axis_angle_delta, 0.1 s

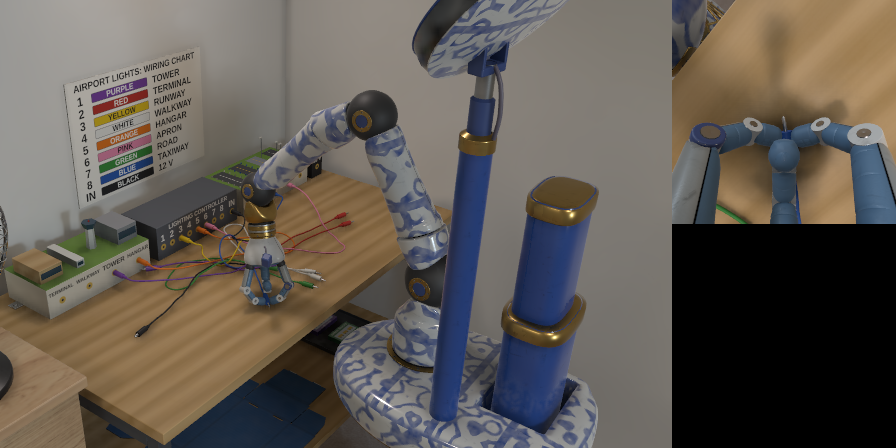R 403 88 2, -26 19 -95, 94 26 -21, 15, tips 0 -11 133, 12 9 133, 18 -10 95. Base. Camera -513 1217 960, 49 -74 -46, -82 -57 4

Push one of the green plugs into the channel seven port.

position: 0.6 -0.4 0.0; gripper: 0.1; thumb: 0.0 0.3 -0.2; index: -0.3 -0.5 -0.3; middle: 0.0 0.0 0.0
base: 0.0 0.0 0.0
